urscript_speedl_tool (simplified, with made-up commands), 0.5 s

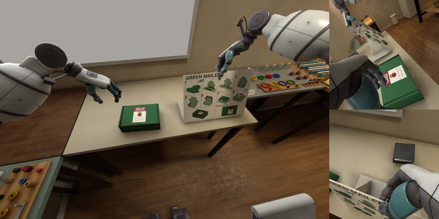R 317 347 554, -30 69 -65, -19 63 75, 0, tips 21 51 152, 29 69 153, 6 70 154. L -295 408 409, 0 100 0, -98 0 -20, 60, tips 21 -18 153, 30 -98 155, 6 -98 155. Base. Head -10 50. Camera 619, 0 77 64, 100 0 0

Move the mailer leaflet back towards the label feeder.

right: speedl(in_tool([-0.010, 0.018, 0.021, 0.00, 0.00, -0.01]), a=5)
right: rq_move(255)
right: set_thumb([0.000, 0.000, 0.000])
right: set_index([0.000, 0.000, 0.000])
right: set_middle([0.000, 0.000, 0.000])
left: speedl(in_tool([0.000, 0.000, 0.000, 0.00, 0.00, 0.00]), a=5)
left: rq_move(126)
left: set_thumb([0.000, 0.000, 0.000])
left: set_index([0.000, 0.000, 0.000])
left: set_middle([0.000, 0.000, 0.000])
set_base([0.000, 0.000, 0.000])
set_head([0.00, 0.00])
